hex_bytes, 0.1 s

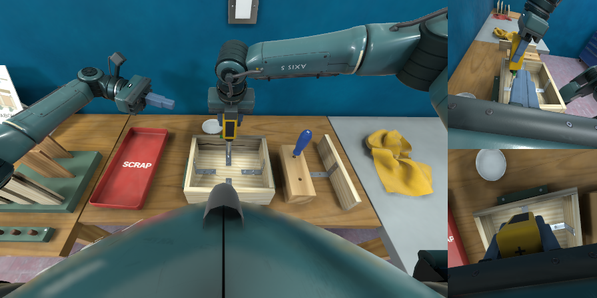R 18 370 393, 0 97 25, 100 0 -2, 42. L -151 314 404, 96 22 -17, -18 1 -98, 0. Base. Head 0 52. Camera 1343, 0 79 62, 100 0 0

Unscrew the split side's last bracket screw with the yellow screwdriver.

8067FD7E77F180382CB5D800800800800800800FFF800800800800800
